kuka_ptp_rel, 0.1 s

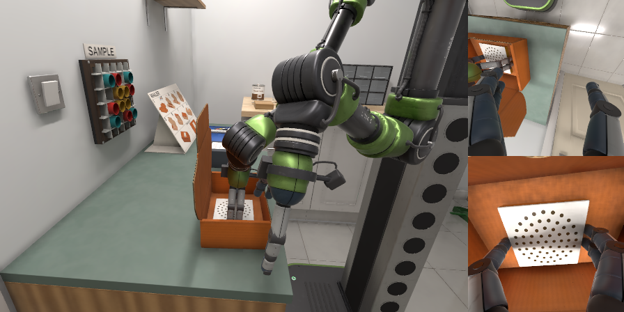R joints -54 35 42 -28 -106 -39, 439 171 839, 7 1 -100, -5 100 0, 110, tips 0 -64 145, 12 63 146, -12 63 146. L joints 35 -8 126 -16 -96 -124, 374 410 980, 18 -25 -95, -1 97 -26, 126, tips 0 75 145, 12 -74 146, -12 -74 147. Torso joints 720. Base. Camera 415 756 1240, 5 -93 -38, -100 -6 3

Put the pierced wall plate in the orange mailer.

R: GRIP(123.2)
R: SET_thumb({thumb_x 0.0, thumb_y -5.8, thumb_z 0.0})
R: SET_index({index_x 0.0, index_y 5.7, index_z 0.0})
R: SET_middle({middle_x 0.0, middle_y 4.7, middle_z 0.0})
L: GRIP(125.8)
